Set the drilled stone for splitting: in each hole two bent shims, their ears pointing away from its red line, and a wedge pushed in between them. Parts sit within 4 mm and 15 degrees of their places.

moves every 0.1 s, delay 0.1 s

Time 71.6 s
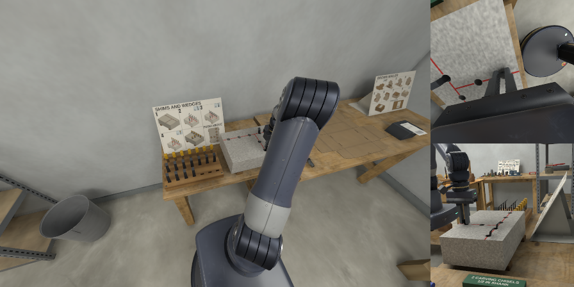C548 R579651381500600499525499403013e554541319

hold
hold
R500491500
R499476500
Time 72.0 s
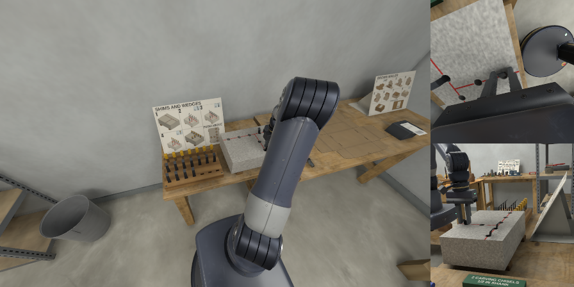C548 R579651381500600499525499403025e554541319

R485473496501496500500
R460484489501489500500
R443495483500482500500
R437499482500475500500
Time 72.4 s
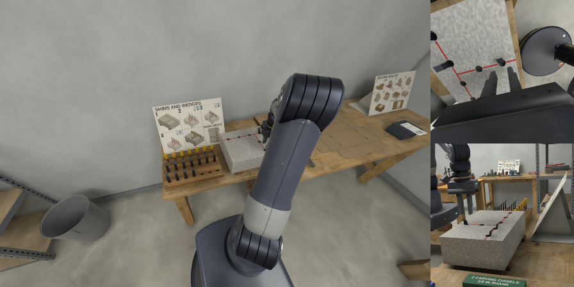C547 R571643380500600500532500405025e548536313

R437501482500472501500
R437502482500471501500
R437503483500470500500
R437503482500470500500
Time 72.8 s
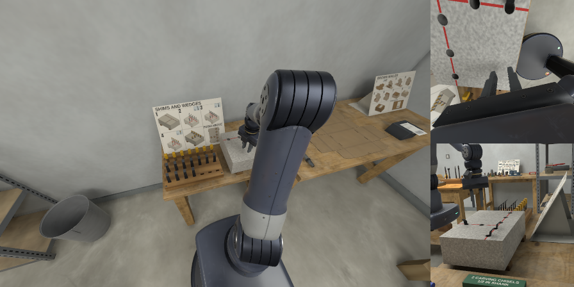C547 R544643372500600500567500425025e538532306

R438504482499471501500
R438505482499471501500
R437506483500470501500
R437507483500470501500
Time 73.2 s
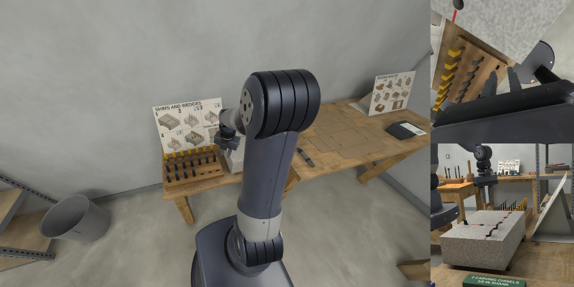C547 R517645365501600500592499461025e529531302

R438510483500471501500
R439512483500471501500
R446515485500473501500
R459518489500479501500
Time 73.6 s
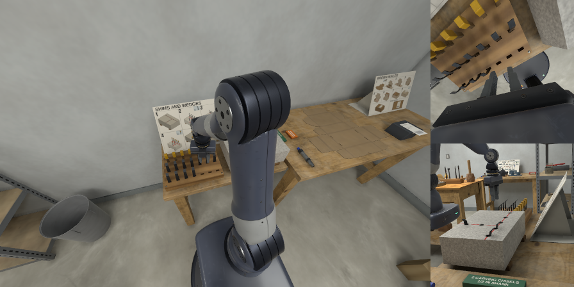C547 R490649357501600500600499505025e519532302

R476515494500486501500
R491508497
hold
R501500500
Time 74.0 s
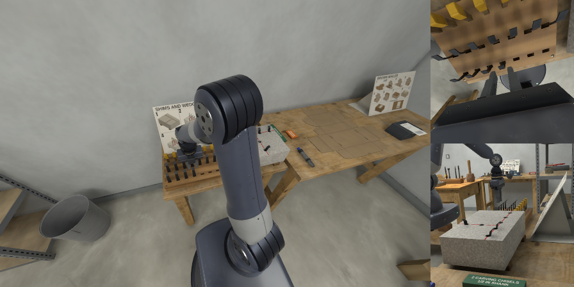C547 R478655354500600500596500527025e512535305

hold
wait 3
R502499500
hold
hold
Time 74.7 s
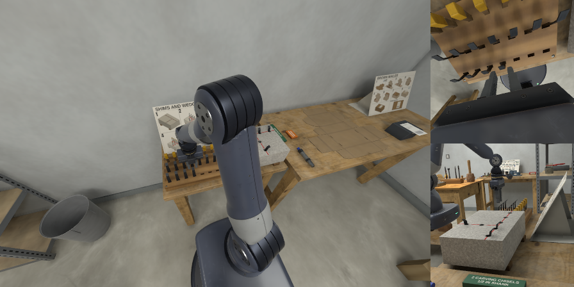C547 R478655354500600500596500526025e512535305

R501500500
hold
R501501500
R500510500
R500520500
R500520499
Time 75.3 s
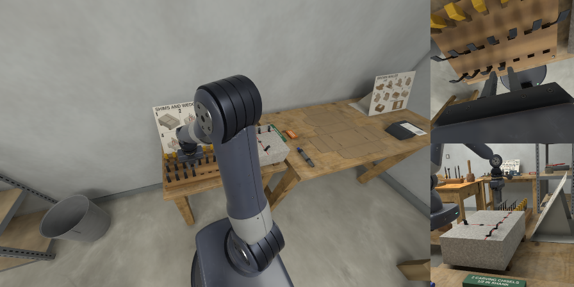C547 R478657355500600500596500526025e511536307

R501515499500500500474
R501508500
hold
hold
